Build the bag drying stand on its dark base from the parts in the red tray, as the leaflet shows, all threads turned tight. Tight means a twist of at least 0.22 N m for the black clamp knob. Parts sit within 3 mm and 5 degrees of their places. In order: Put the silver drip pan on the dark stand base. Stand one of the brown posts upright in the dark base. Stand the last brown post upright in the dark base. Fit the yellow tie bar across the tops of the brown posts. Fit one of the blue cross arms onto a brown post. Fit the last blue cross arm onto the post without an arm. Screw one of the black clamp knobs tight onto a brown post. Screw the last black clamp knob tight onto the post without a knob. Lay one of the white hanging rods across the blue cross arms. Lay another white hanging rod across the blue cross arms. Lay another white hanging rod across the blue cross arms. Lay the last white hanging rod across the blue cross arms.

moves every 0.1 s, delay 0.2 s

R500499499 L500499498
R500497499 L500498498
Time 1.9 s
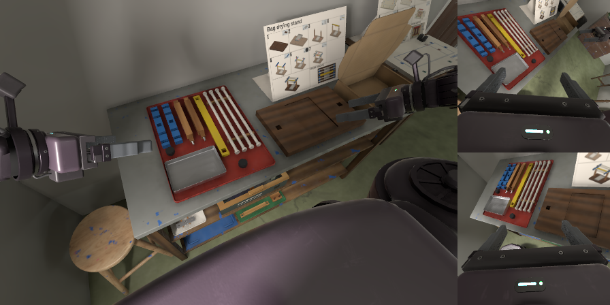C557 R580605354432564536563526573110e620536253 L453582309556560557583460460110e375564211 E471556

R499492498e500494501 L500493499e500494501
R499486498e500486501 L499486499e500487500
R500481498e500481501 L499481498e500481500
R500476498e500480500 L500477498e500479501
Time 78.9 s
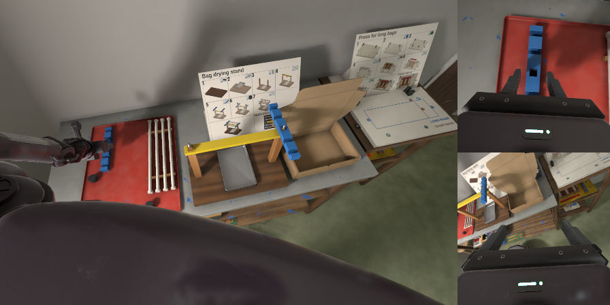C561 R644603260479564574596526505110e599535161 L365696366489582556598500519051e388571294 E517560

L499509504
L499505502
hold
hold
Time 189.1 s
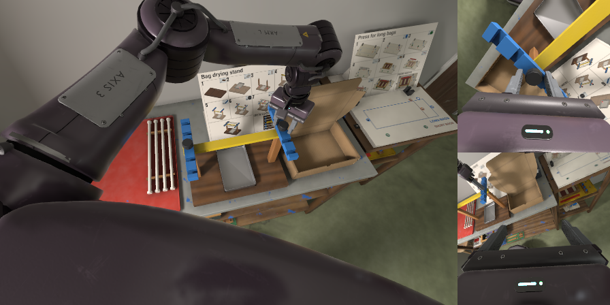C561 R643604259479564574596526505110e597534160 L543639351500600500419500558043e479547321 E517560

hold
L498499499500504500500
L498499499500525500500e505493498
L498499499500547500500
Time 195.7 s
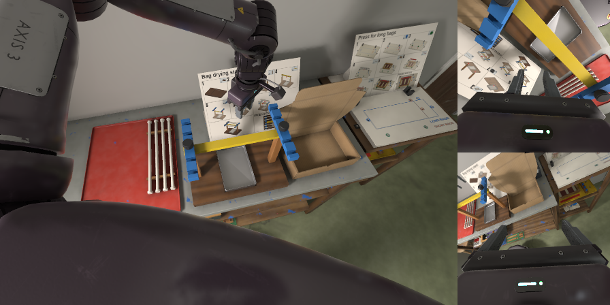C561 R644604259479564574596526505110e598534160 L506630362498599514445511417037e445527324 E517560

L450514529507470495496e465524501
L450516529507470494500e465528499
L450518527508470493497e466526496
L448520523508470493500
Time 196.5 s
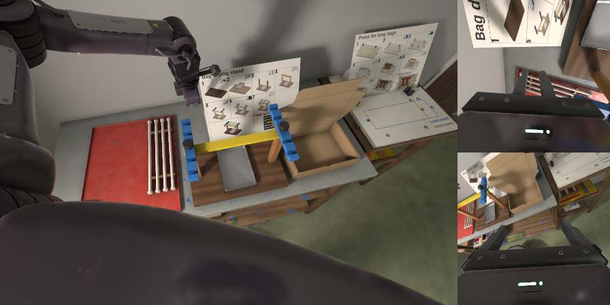C561 R644604259479564574596526505110e598534160 L458648385494594533542533415023e413546319 E517560

L453527481508472489500
L458528473508472488500
L462528468509472488500
L465527465509473487500
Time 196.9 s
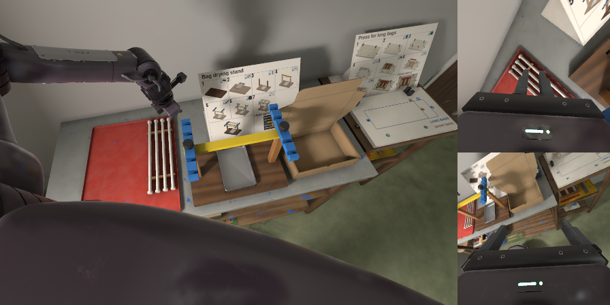C561 R644604259479564574596526505110e599534160 L438661377492590542579531447020e397553308 E517560

L467528463509474487500
L469531463509474486500e480513471
L472531468508475486500e487512479
L476530477508478488500e495511490
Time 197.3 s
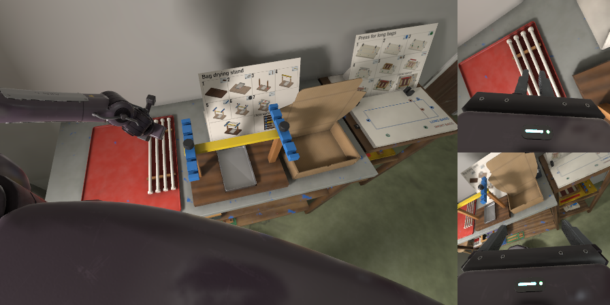C561 R644604260479564574596526505110e599534161 L423674362490586551598518489020e386559295 E517560

L483527486507484490500e502511500
L488521493504489493500e504510503
L493513497502494496500e504507504
L497505498501498498500
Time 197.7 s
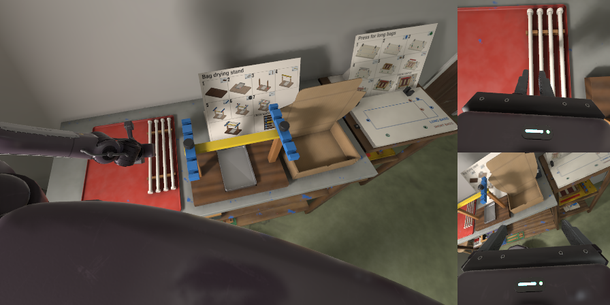C561 R644604260479564574596526505110e599534161 L415685355489582556599503515020e385563293 E517560

hold
hold
L500499499500500500500
L500504502
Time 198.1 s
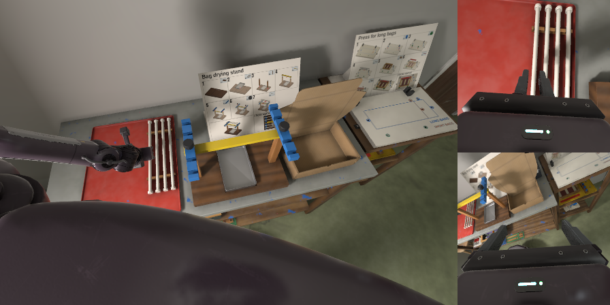C561 R644604260479564574596526505110e599534161 L414687355489582556598500518020e386564293 E517560

L500511506500499500500
L500516507
L499517507
L499515507
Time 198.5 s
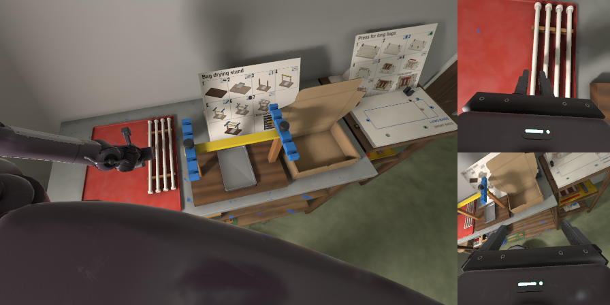C561 R644604260479564574596526505110e599534161 L414690357489582556598500519020e389567297 E517560

L498513505
L498511504
L499511504
L499508504
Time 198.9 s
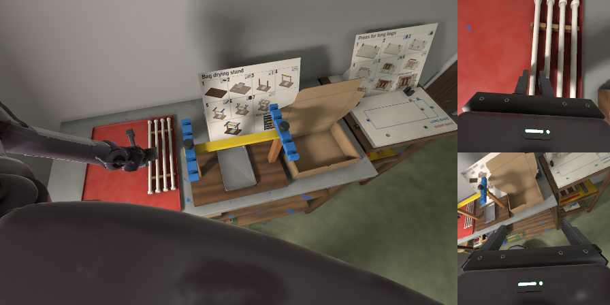C561 R644604260479564574596526505110e599534161 L414697359489582556598500519020e392571300 E517560

hold
hold
L500499499500500500480
hold
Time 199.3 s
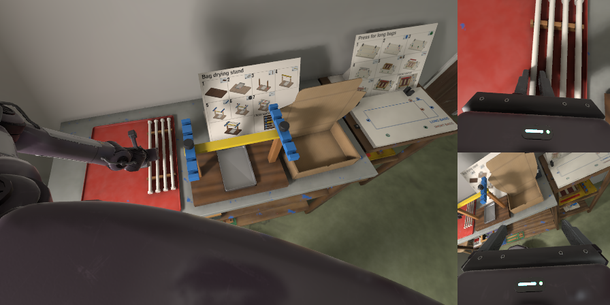C561 R644604260479564574596526505110e599534161 L414700361489582556598500519020e394573301 E517560

hold
hold
hold
hold
L500499499
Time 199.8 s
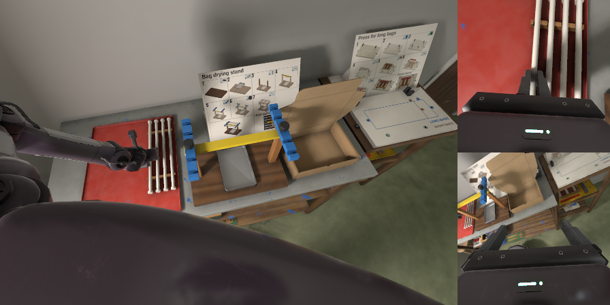C561 R644604260479564574596526505110e599534161 L414700361489582556598500519011e394573301 E517560

L500492499
L499484499
L499478499
L499476499
L499479500
